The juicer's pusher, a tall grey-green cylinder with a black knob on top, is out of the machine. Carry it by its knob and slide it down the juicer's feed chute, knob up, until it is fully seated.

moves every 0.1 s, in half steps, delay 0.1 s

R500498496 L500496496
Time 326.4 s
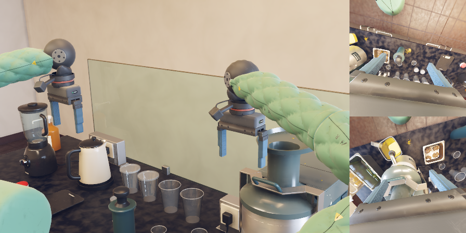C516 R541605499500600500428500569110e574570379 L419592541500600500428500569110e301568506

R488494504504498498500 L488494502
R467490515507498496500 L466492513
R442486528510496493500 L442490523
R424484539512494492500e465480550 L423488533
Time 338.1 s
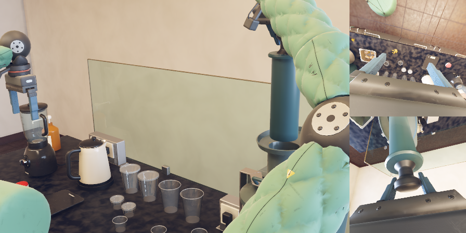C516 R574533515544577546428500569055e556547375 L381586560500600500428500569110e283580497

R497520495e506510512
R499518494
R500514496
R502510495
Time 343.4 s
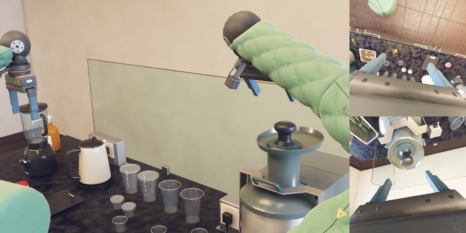C516 R562562501544577546428500569090e567553357 L381586560500600500428500569110e283580497

hold
hold
hold
hold
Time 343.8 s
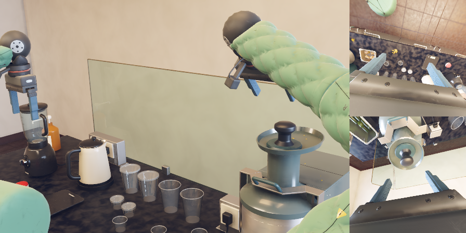C516 R562562501544577546428501569090e567553357 L381586560500600500428500569110e283580497

done
